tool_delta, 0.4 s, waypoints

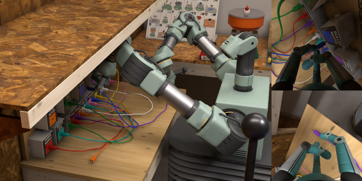R 136 803 1729, 17 81 56, -22 59 -78, 29, tips 0 28 102, 17 9 146, -17 10 147. L -171 706 1556, -43 89 14, -85 -46 28, 13, tips 0 -28 100, 6 -3 143, -7 -4 143. Base. Camera 846, 0 42 91, 100 1 0

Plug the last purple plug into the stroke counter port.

R500501499500500500499t500500500i500500500m500500500 L502502502500500500487t500500500i491501496m509500496 B500500500
